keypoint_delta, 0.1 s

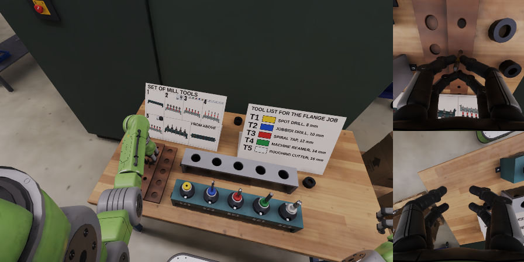R 598 642 122, 0 100 0, -88 0 48, 40, tips 19 -28 147, 18 28 147, -18 28 146, -18 -28 146. L -224 798 456, 0 100 0, -98 0 21, 3, tips 18 8 147, 18 -11 147, -18 -7 146, -18 6 146. Base. Camera 881, 0 79 62, 100 0 0

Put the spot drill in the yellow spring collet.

R500500500504500497496500502t500499499i500500500m500500500 L524463488504500498495500499t500493498i500510496m500506497r500494497 B500500500
